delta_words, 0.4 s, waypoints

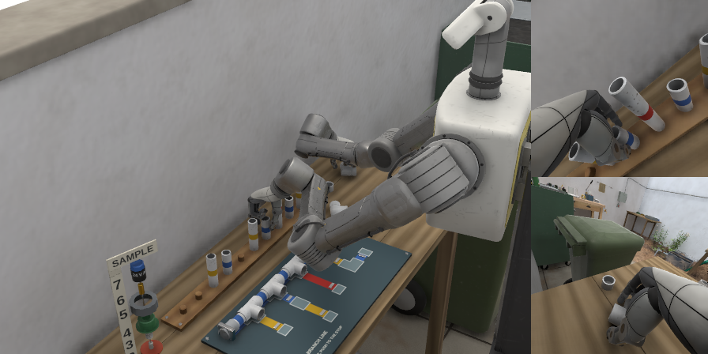R 234 1216 2039, 1 95 31, 100 -1 -2, 30, tips 13 17 134, 16 79 136, 7 47 80, -11 43 71. L -44 1182 1655, -5 100 -8, 82 0 -57, 20, tips 15 -26 134, 17 -76 136, 7 -47 80, -11 -43 71. Base. Camera 1245, -2 52 85, 100 4 0

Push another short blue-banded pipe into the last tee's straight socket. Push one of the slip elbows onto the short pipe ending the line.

R right 1 down 6 tipaway 0 close 10t501507500i500492500m500500500r500500500 L down 6 near 1 tipaway 0 close 6t500498500i500509500m500500500r500500500 B500500500
